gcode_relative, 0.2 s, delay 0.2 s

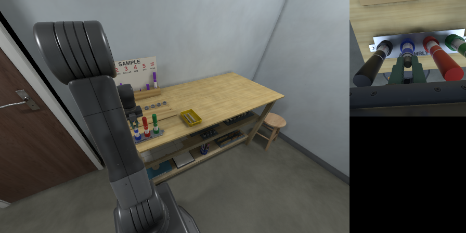R 488 -74 942, 0 0 -100, -2 -100 0, 14. Base. Camera -93 -39 1471, 68 -35 -65, -46 -89 0

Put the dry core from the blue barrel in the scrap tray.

G91 G1 X0.2 Y0.2 Z16.0 A0.0 B0.0 C0.0 S11.0
